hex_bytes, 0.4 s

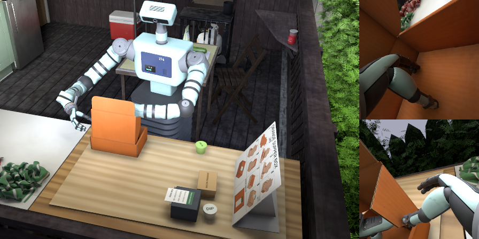R -416 1116 1575, 89 38 -25, -27 0 -96, 64, tips 13 2 104, 17 79 105, 3 79 105. L -305 1240 1581, -1 100 -2, 79 2 61, 75, tips 13 5 104, 17 -83 105, 3 -83 105. Base. Camera 1263, 2 56 83, 100 -4 0

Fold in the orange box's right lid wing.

8FD80A9558567FE7D95787FE8728048007B28007FF7A28028008008008008008000FD800800800800800800800800800800800800
